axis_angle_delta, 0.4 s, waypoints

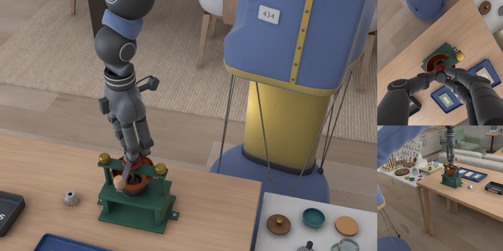R 738 -190 221, -1 0 -100, 53 85 0, 19, tips 0 -22 176, 15 20 177, -15 21 178. Camera 1332 227 925, -68 -31 -67, -41 91 0

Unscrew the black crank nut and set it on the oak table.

position: 0.2 0.0 0.0; rotation: 0.01 0.00 1.00 44.6; gripper: 0.4; thumb: 0.0 1.1 -0.3; index: 0.0 -0.7 -0.2; middle: 0.0 -0.7 -0.2
